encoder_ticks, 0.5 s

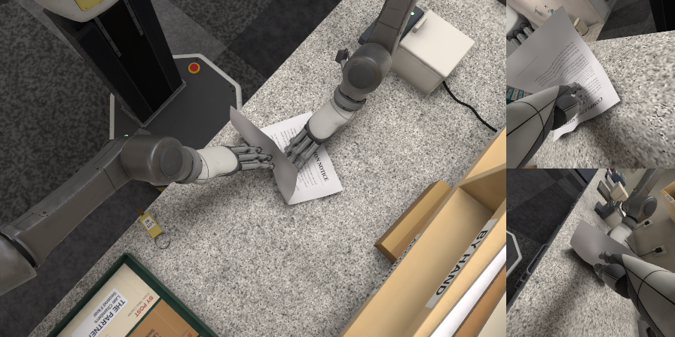R joints 69 64 -111 137 16 -45 42, 453 -154 96, 19 -23 -95, 32 93 -16, 39, tips 30 105 101, 29 155 105, 4 165 110, -19 156 105. L joints 81 43 -129 93 -17 6 59, 561 99 6, 32 6 -94, 30 94 16, 39, tips 30 -105 101, 29 -155 104, 5 -165 110, -19 -156 105. Torso joints 851. Camera 623 -233 953, -15 17 -97, 75 66 -1
2835,2777,784,3603,2231,1539,2528,39,30,105,101,29,155,105,4,165,110,-19,156,105,2973,2533,586,3108,1850,2119,2714,39,30,-105,101,29,-155,104,5,-165,110,-19,-156,105,851

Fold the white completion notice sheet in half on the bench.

2927,2653,756,3567,2334,1435,2530,40,30,105,101,29,155,104,4,165,110,-19,156,105,2978,2532,582,3111,1850,2117,2717,39,30,-104,101,30,-154,105,5,-165,111,-19,-156,105,850
